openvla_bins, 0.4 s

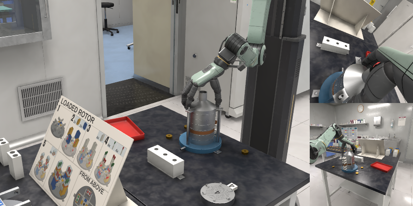R 187 8 1497, 0 92 38, -99 6 -15, 102, tips 20 -3 149, 28 118 150, 5 119 150, -17 114 146. Base. Camera 749, 0 -92 -38

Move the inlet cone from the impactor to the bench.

128 126 127 128 128 128 187 129 143 128 128 120 129 128 122 128 128 128 128 128 128 128
